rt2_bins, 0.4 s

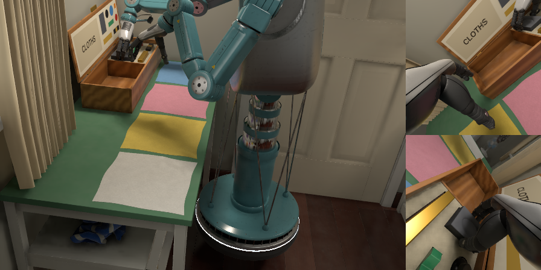R 619 -180 815, 18 1 -98, -3 100 0, 50, tips 15 14 124, 21 78 125, 4 79 125. L 431 116 929, 0 0 -100, -100 0 0, 96, tips 15 12 123, 21 -106 124, 4 -106 125. Base. Camera 88 1511 1493, 8 -85 -52, -99 -14 7

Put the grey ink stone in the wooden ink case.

0 128 128 128 128 128 128 117 126 101 134 128 144 131 128 138 130 128 128 128 128 128 128 0 128 128 128 128 128 128 128 128 128 128 128 128
